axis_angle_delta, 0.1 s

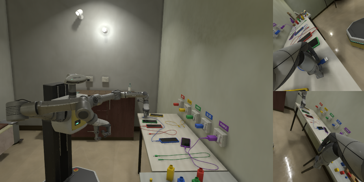R 543 -367 202, 4 8 -100, 50 86 9, 8, tips 17 33 122, 18 68 123, 7 47 80, -11 43 71. L 511 647 7, -1 2 -100, -41 91 3, 10, tips 17 -32 122, 18 -70 124, 7 -47 80, -11 -44 71. Base. Camera 1037 -1259 690, -31 93 -19, 95 32 4

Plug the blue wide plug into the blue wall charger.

right position: 0.0 0.0 0.0; rotation: 0.99 -0.08 0.07 0.1; thumb: 0.0 0.0 0.0; index: 0.0 0.1 0.1; middle: 0.0 0.0 0.0; ring: 0.0 0.0 0.0
left position: 0.0 0.0 -0.7; rotation: 0.67 -0.72 0.19 0.1; gripper: 1.0; thumb: 0.0 -0.1 0.0; index: 0.0 0.0 0.0; middle: 0.0 0.0 0.1; ring: 0.0 0.0 0.0
base: 0.0 0.0 0.0
